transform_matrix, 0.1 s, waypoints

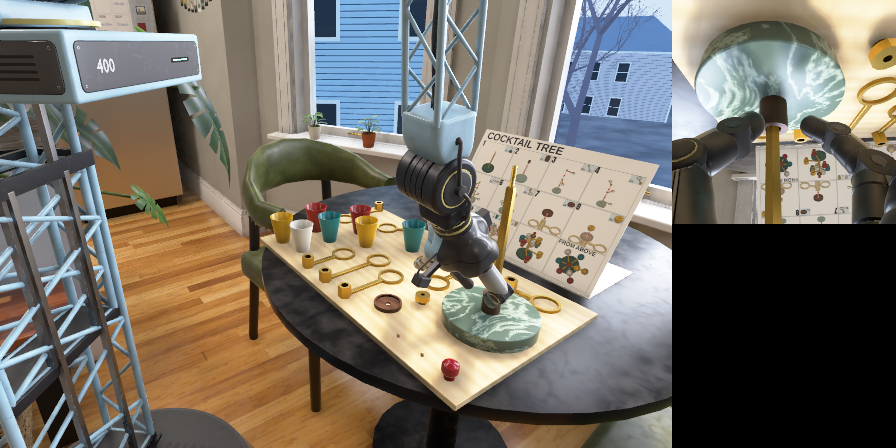R 700 121 91, 37 37 -85, -62 78 7, 33, tips 0 -31 175, 30 121 160, 0 26 177, -30 123 159. Base. Camera 531 -562 513, -11 91 -41, 99 12 -1
matrix: -0.691 -0.618 0.375 0.700 -0.498 0.783 0.373 0.121 -0.524 0.071 -0.849 0.091; gripper: 0.033; thumb: 0.000 -0.031 0.175; index: 0.030 0.121 0.160; middle: 0.000 0.026 0.177; ring: -0.030 0.123 0.159
base: 0.000 0.000 0.000

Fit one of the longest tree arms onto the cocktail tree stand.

matrix: -0.460 -0.862 0.213 0.633 -0.711 0.502 0.493 0.138 -0.532 0.075 -0.844 0.105; gripper: 0.037; thumb: 0.000 -0.032 0.175; index: 0.030 0.124 0.158; middle: 0.000 0.029 0.178; ring: -0.030 0.126 0.156
